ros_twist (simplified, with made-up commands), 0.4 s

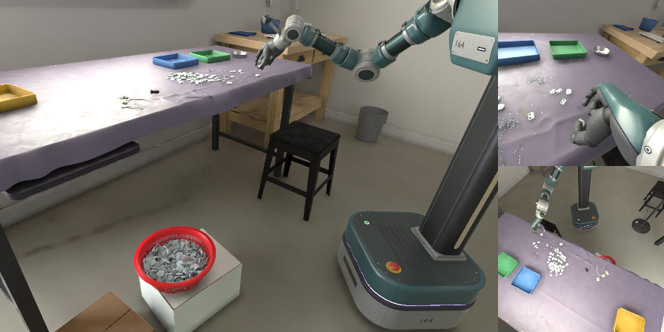R 578 -505 722, 45 8 -89, 16 -99 -1, 20, tips 17 23 106, 17 71 107, 6 43 75, -10 40 66, -21 39 60. Camera 705 762 994, -9 -86 -50, -100 6 8

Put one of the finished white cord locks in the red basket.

twist: {linear: {x: -0.019, y: 0.020, z: -0.002}, angular: {x: -0.02, y: 0.01, z: -0.66}}
gripper: {position: 0.020}
thumb: {thumb_x: 0.000, thumb_y: 0.000, thumb_z: 0.000}
index: {index_x: 0.000, index_y: 0.000, index_z: 0.000}
middle: {middle_x: 0.000, middle_y: 0.000, middle_z: 0.000}
ring: {ring_x: 0.000, ring_y: 0.000, ring_z: 0.000}
little: {little_x: 0.000, little_y: 0.000, little_z: 0.000}
